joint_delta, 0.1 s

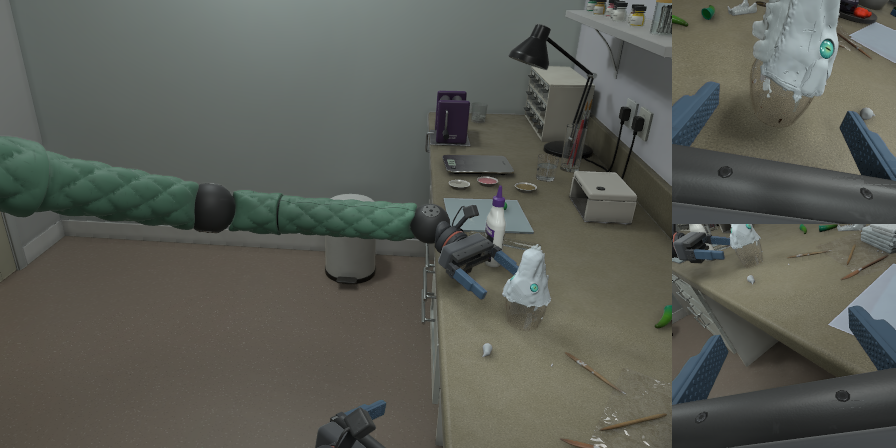R joints 61 9 -75 81 -109 16 -12, 848 349 81, 33 92 -21, 94 -34 0, 110. L joints 22 62 -10 63 129 -46 105, 854 826 60, 87 -41 -26, -43 -90 0, 110. Torso joints 578. Camera 1028 -188 650, -43 80 -43, 88 47 0

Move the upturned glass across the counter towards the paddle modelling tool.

L504497495500495507505482
